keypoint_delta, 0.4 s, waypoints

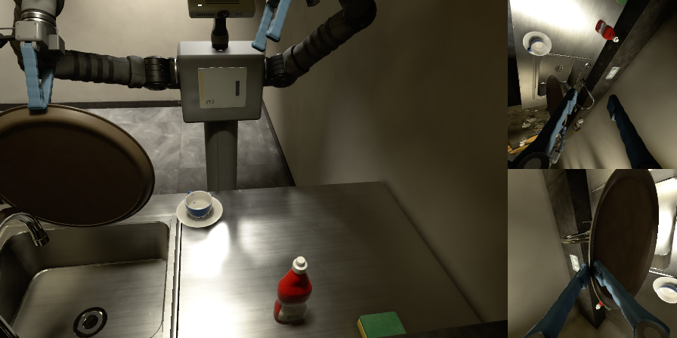R -431 326 609, 12 71 -69, -13 70 70, 3. L 38 212 764, -27 72 -64, 38 -53 -75, 60. Camera 772, 3 61 79, 100 -5 0

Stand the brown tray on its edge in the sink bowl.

R478667514498502502500496496 L500500500
